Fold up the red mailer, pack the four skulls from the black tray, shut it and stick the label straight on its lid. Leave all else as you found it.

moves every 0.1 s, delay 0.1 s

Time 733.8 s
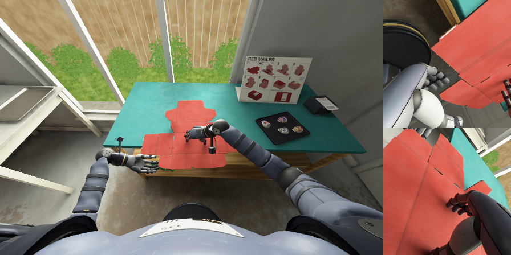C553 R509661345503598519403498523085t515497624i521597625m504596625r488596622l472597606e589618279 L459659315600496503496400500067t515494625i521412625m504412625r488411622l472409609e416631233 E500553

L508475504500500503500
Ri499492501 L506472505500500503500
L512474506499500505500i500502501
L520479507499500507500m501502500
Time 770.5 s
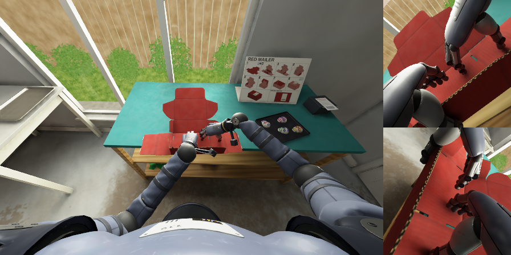C553 R531661349501599512401499515083t515497624i521597625m504595625r488596622l472597606e600612280 L506658336502599516490516402081t514500624i521405626m504404625r488404622l472403606e448636249 E500553

Ri502496500 L501522502t502500500e488499505
Rt498514501 L500519503e491499505
L500518502t500502500e491499505
Rt498514501 L500520502t499502500e493499504
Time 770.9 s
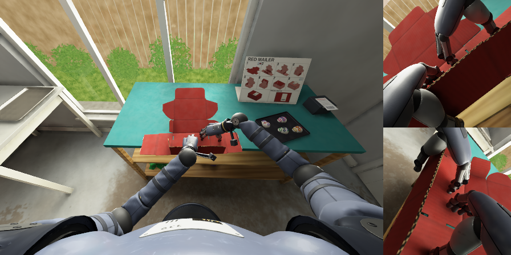C553 R531661349501599512401499515084t515497624i521597625m504595625r488596622l472597606e600612280 L506664336502598518490518402079t516498625i521405626m504405624r488404622l472403606e442636252 E500553

Ri502495501 L500519502t499503500
Lm501500503
Rm500501500 L499518502t499502500
Ri503494502
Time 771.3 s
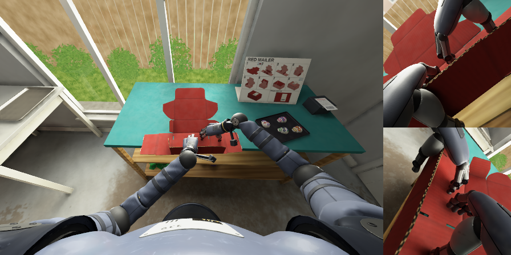C553 R531662350501599512401499515084t515497624i521597625m504595625r488596622l472597606e600612281 L506665336503598521490521403082t516501625i521404626m503404623r488404622l472403606e441635253 E500553

R502515500 Lm501500504
R502503500 L499518501
R504487501t500510501i501495501m500498500r500496500l500497501 L499518500m502500504
R509469504t503520499i498488500m500492500 Lt500500499
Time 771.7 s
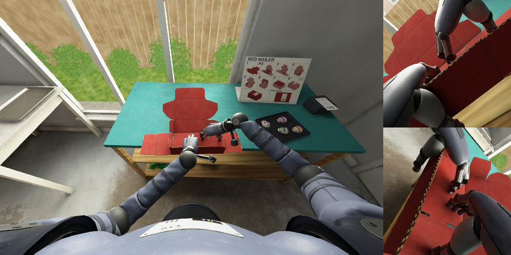C553 R531661348501599511401499514076t513504625i522595626m504596625r488596622l472597606e601612280 L506664336502598522490522403083t515503625i521405626m503405624r488404622l472403606e440635252 E500553

R514461504499501502500t504533494i498480499m500486499r500494500l500495502 Lt500499499i501500499
R517465503497505504500t501494499i499503499m500498500r500498500
R517474502495510508500t500487500i500502499m500498500r500496500l500497501 Li500499500
R514485499493515512500t499478501m500500501r500495500l500496501 L500519500i500499500
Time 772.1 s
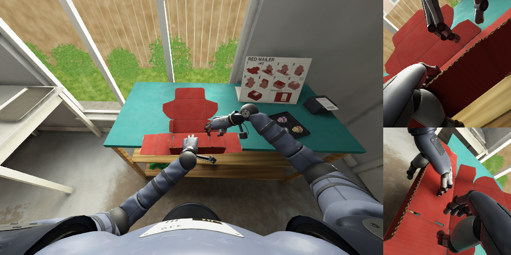C553 R537646348498600509402496517037t516530623i521579626m504586625r488591622l472592608e607606280 L506664335502598522490522403083t515502624i522405625m504404625r488404622l472403606e440636251 E500553

R511494496492520514500t499490500i500501499m500499500r500498500l500499500 Lm502499503
R510499495491522516500
R510500495490523517500t500497500i500502500
R510500494490523517500 Lt500500501
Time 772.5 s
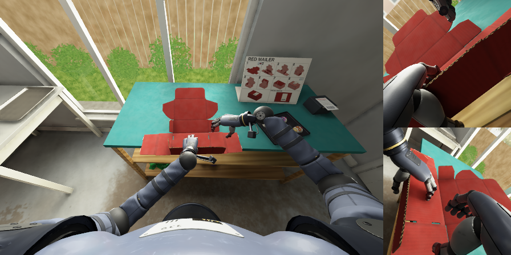C553 R541640345478598502413480545065t515507624i521587625m504587625r488588622l472590609e614607269 L506664335502598522490522403083t515502624i521404625m504404625r488404622l472403606e440636251 E500553

R510501494490523517500e513501467 Lm502499504
R510502493490523517500
R509502493490523517500
R509502493490524517500 Lm502498503
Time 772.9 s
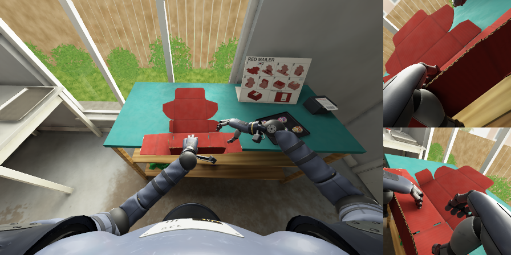C553 R545639341453588500442469576067t515506624i521588625m504588625r488588622l472590608e619608255 L506664335502597522491522403083t515503625i521404625m504404626r488404622l472403606e440636251 E500553

R509502493490524517500 Lt500499500
R509502493490523517500
R508502493490523517500
R507502493490523517500e485516462 Lm502498502
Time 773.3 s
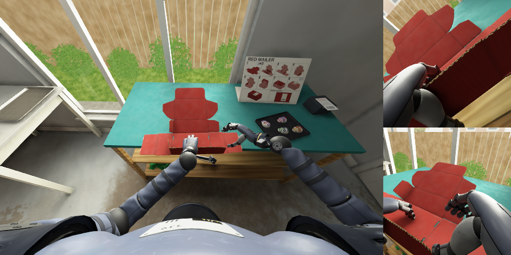C553 R548638337433574510482472594067t515506624i521588625m504588625r488588622l472590608e621609240 L506664335502597522491523403083t515502625i521404625m504404626r488404622l472403606e440636251 E500553

R507501492490523517500e471525458
R507502492490523517500
R507505493491522516500
R505509494492520514500
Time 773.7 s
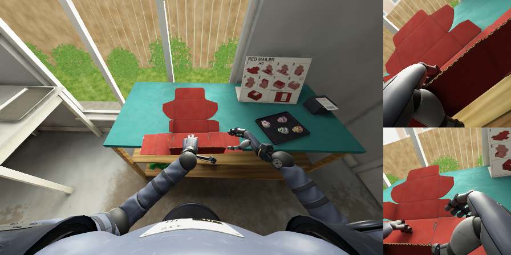C553 R551637332422557526522486596067t515506624i521588625m504588625r488588622l472590608e610618222 L506664335502597522491522403083t515502625i521404625m504404625r488404622l472403606e440636251 E500553

R503517496493515510500 Lm503499502
R500529500496507505500
R496535505498502502500
R491530510
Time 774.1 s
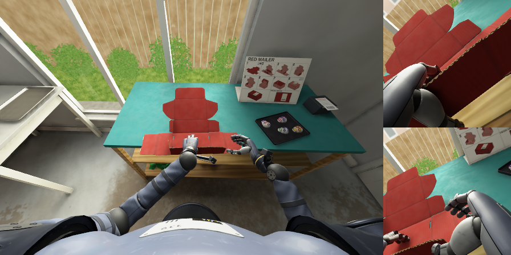C553 R552643330421547539544499590067t515506624i521588625m504588625r488588622l472590608e594624211 L506664335502597522491522403083t515502625i521404625m504403625r488404622l472403606e441636251 E500553

R489520518500501500500
R490510526500502500500 Lm502500503
R489503531499502500500
R486502532499500499500 Lm502501503
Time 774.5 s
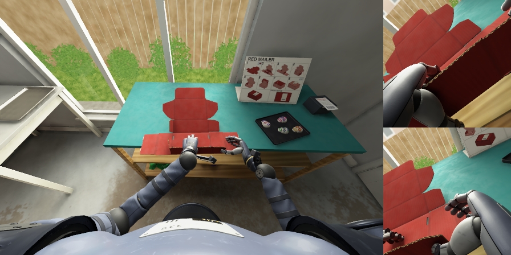C553 R548652336421546541546500589067t515505624i521588625m504588625r488588622l472590608e588629217 L506664335502598522491522403084t515502625i521404625m504403625r488404622l472403606e440636251 E500553

R480502529500495500500
R475502523500488500500 Lt500500499
R472502516499483500500t501503500 Lm502502503
R471502508499481500500
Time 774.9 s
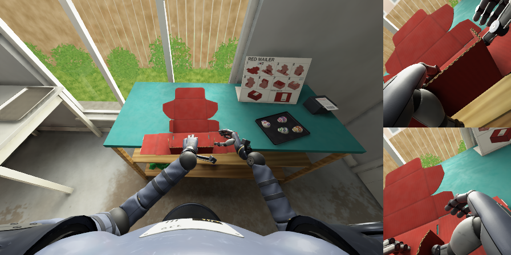C553 R539652347418547534538500593068t514504624i521588625m504588625r488588622l472590608e588632231 L506664335502598522491522403083t515502624i521404625m504403625r488404622l472403606e441636251 E500553

R472502501500480500500 Lt500501500
R474502495500482500500t501501501e515491524
R477502492499486500500
R480502489499489500500t502499501
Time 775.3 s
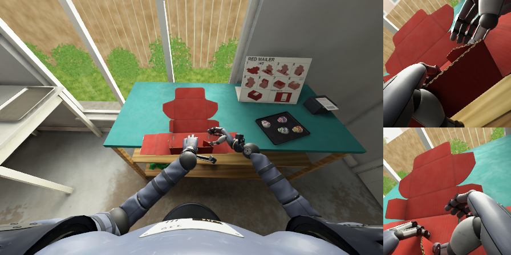C553 R526652346412547509509499600065t515508624i521588625m504588625r488588622l472590608e598627245 L506664335502597522491522403084t515503624i521404625m504404625r488404622l472403606e440636251 E500553

R487502492500492500500 Lm501502503
R494502497t501497500 Lt500499501
R499502501
Rt501495499
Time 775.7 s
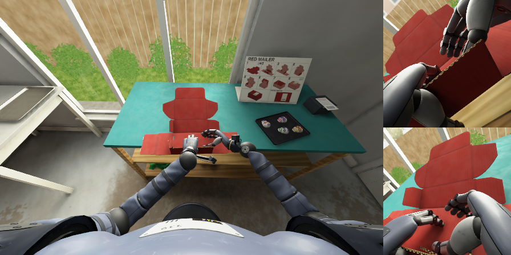C553 R520652341412547498497499600063t515509625i521588625m504588625r488588622l472590608e598626247 L506664335502597522491522403085t515503624i521404625m504403625r488404622l472403606e440636251 E500553

Lm502503503
R509502503t501494499
R529499505t501493499
R544497507499501500500t500493499 Lt500499500m502504503
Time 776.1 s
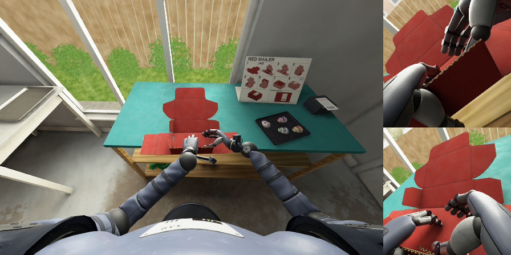C553 R523651342412547498497500600065t516508625i521588625m504588625r488588622l472590608e599626247 L506664335502597523490523403084t515503625i521404625m504403625r488404622l472403606e440636250 E500553

R547497508498501500500t499495499 Lt500499500
R541497512493502502500t499499500
R530496519484504505500t499502500
R521496525477505507500t499503501 Lm502504503
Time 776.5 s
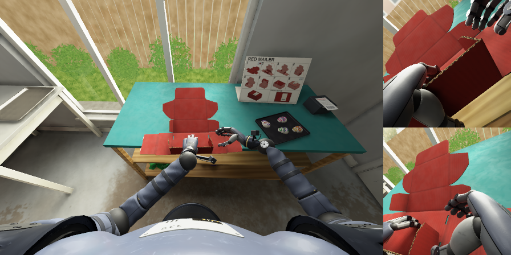C553 R542649345411545496500508600070t515502624i521588625m504588625r488588622l472590608e607620246 L506664335502597522490523403083t515502625i521404625m504403625r488404622l472403606e440636251 E500553

R517497527474506508500
R516497527472507508500t500502500 Lm502505502
R515497526471507508500t500501500
R515496526472507508500
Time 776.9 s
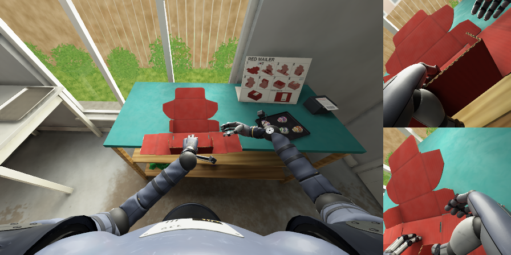C553 R549646355405530490505547588067t515506624i521588625m504588625r488588622l472590608e610616258 L506664335502597522490523403083t515502625i521404625m504404625r488404622l472403606e440636251 E500553

R514497526472507508500
R515497526472507508500
R515496526472507508500
R513496525473508508500t500498500i500503500m500503500r500503500l500502500 Lt499500499
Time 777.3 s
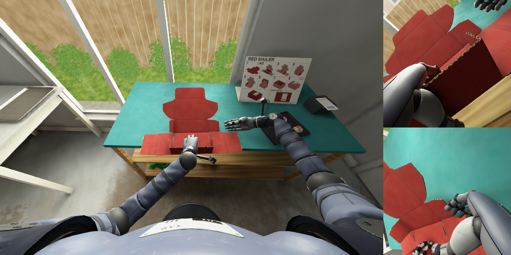C553 R556643365401512491505580560067t515506624i521588625m504588625r488588622l472590608e608610273 L506664335502597522490522403083t515502625i521404625m504404625r488404622l472403606e440636251 E500553

R509496524475510509500
R503496523478513509500t500493500i500507500m500507500r500507500l500506498
R494495522482517507500t500490500i500509500m500510500r500510500l500508497
R489501522487517505500t500494500i500505500m500506500r500506500l500505498 Lm502504503
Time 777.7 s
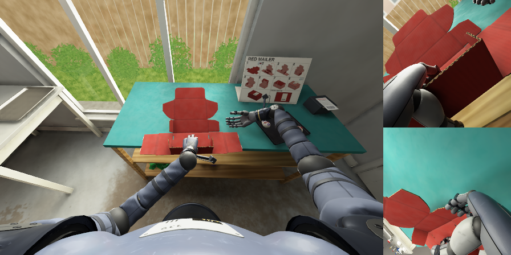C553 R558639375400497507500596527076t515501624i521593625m504593625r488593622l472594607e603605285 L506664335502597522490522403083t514502624i521404625m504404625r488404622l472403606e440635251 E500553

R491515523493511503500t500494500i500506500m500506500r500506500l500505498
R490522522i500503500
R483519517499500500500 Lt501500501
R477512512500498500500
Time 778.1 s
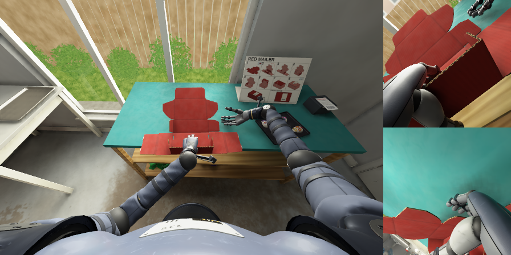C553 R553644384402495521498598518091t515494624i521601625m504600625r488601622l472599605e596606290 L506664335502597522491522403083t514502624i521404625m504404625r488404622l472403606e440636251 E500553

R473506508500497500500
R471503506500496500500 Lm501505503
R471503506499496499500
R471503506499496499500 Lt500499500
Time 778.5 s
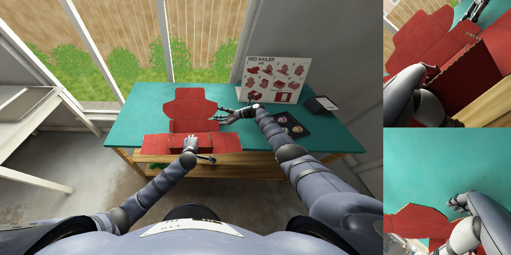C553 R541646386401495515497598518092t515493624i521601625m504600625r488601622l472599605e588605295 L506664335502597522490522403084t515502624i521404625m504404625r488404622l472403606e440636251 E500553

R470501506500496500500
R474500502504495500500t500496499i500503499m500504500r500503500l500504498
R484495493512494499500l500505497e509510488
R493491485519494497500t500494498i500506498m500507499r500507499l499508495
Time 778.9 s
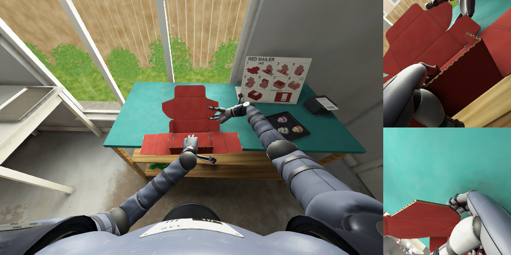C553 R529645386400495508497597523095t515492624i521602625m504602625r488603622l472601604e581604299 L506664335502597522490522403083t515502624i521404625m504404625r488404622l472403606e441635251 E500553

R497488481523494497500t500495498i500505498
R498489481524493498500i500505499m500505499r500505498l499507495
R498492481523492498500t500494497i500506497m500505497r500505497l500507495
R499495480522491499500i500504498m500504498
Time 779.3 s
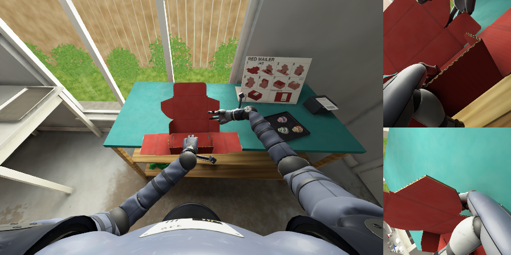C553 R527640376400499496497583556096t515486622i521609623m504609624r487609620l472606601e590612287 L506664335502597522490522403083t515502624i521404625m504404625r488404622l472403606e440636251 E500553

R501501479520489499500t500492496i500507496m500507496r500507496l500510492
R501505479519488499500t500495497i500506496r500506497
R501506480519488499500t498493496i500509493m501508495r500508495l499511489
R502507481518488501500t499493495i500510491m501508494r500508495l499507492
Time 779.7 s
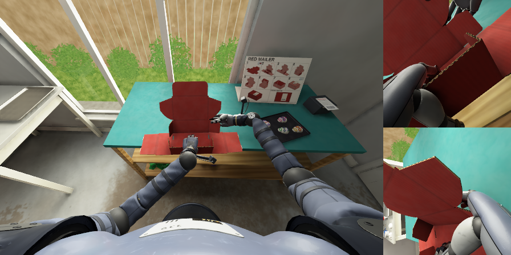C553 R527639365402506479487561578096t515479618i521616618m503616620r487616616l472616594e594616279 L506664335502597522490522403083t515502624i521404625m504404625r488404622l472403606e440635251 E500553

R503508484516489503500t498492495i500511490m500508494r500507494l498510488 Lt499500500
R504510485515490504500t500494496i499509492r500505496 Lm502504503
R505510486515490505500t502493494i499508492m500506495r500506495l499507490
R505510487515491505500t502493494i500506495m500507494r500507494l499506490
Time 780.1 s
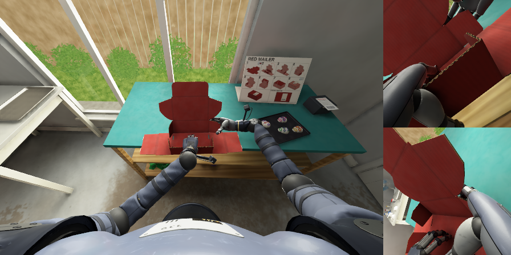C553 R529643356407509465471539588096t513470613i521628607m504624614r487624610l470625584e593620274 L506664335502597522490522403083t515502624i521404625m504404625r488404622l472403606e440635251 E500553

R504511486515492506500r500505495l499503495
R505513485514494508500t500498497i501500502m500504496r500504496l500500499
R505515484514496510500i500497503r500501499l501499502 Lt500501500
R503515487511498509500i500497503l500499501
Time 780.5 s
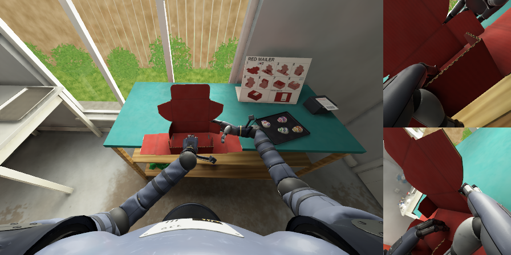C553 R531646349410510458459513590096t515464607i521633604m504632607r487631604l469625583e590623272 L506664335502597522490522403083t514502624i521404625m504404625r488404622l472403606e440636251 E500553

R501508495505499505500m500499500 Lt501500500
Ri499496503m500498501
R500503502i499496503
Rm500498502l500500501
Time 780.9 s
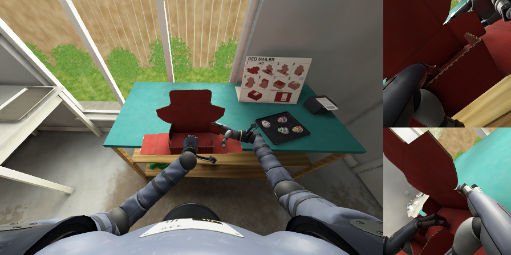C553 R532648346410507458458503591096t515464606i521632605m504632607r487631604l469625583e587625270 L506664335502597522490522403084t515503624i521404625m504404625r488404622l472403606e440636251 E500553

Ri499496503
Ri499496503
R497504501500505500500i499496503m500498501
R494505499501512502500
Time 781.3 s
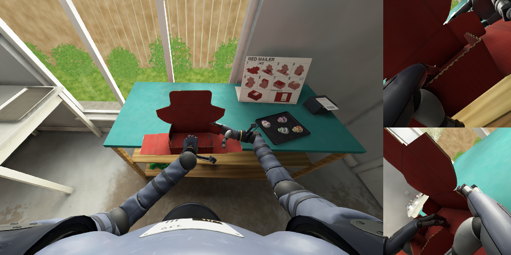C553 R532648346409507459459502591096t515464606i521630607m504631608r487631604l469625584e587625270 L506664335502597522490522403083t515502624i521404625m504404625r488404622l472403606e440636251 E500553

R493505498501515502500m500499500l500500499
R493504498500516502500m500501500e497511467
R493504499498516502500 Lt500499500
R493503500496516501500l500501500
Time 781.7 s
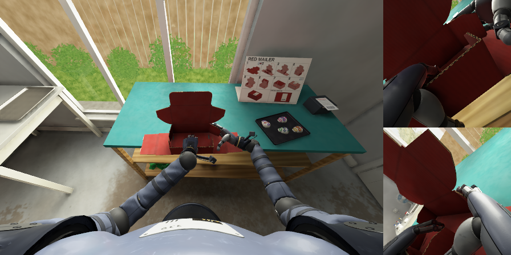C553 R529650346402505480480499598096t515464606i521629608m504630608r487631604l469625583e585630257 L506664335502597522490522403083t515502624i521404625m504404625r488404622l472403606e440636251 E500553

R494504500496514501500
R495505501497511501500i499499501
R497508501498507501500l501499502 Lt499500500
R497511501l500499501
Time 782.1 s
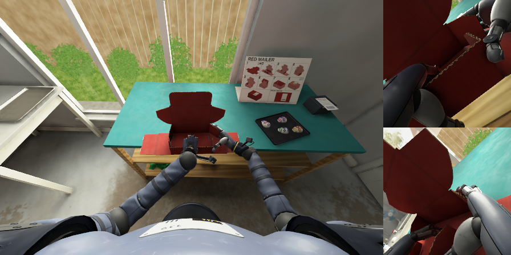C553 R527650346400504497498502600096t515463605i521629608m504631608r487631604l469625583e582633247 L506664335502597522490522403083t515502624i521404625m504404625r488404622l472403606e440636251 E500553

R496513502i499498501
R497514503 Lm502504503
R497517502t497501501i499498501
R497520502 Lm502505503
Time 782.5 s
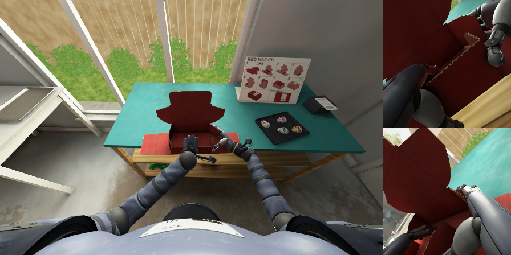C553 R527652346400505499499501600096t518463605i521630607m504631608r487631604l470623586e581633247 L506665336502598522490522403083t515502624i521404625m504403626r488404622l472403606e440636252 E500553

R497521503497501502500t495502501 Lm502506503
Rt493502502
Rt492502502i499497502 L500519501m502507502
Rt491503502l498503497 Lm502508502
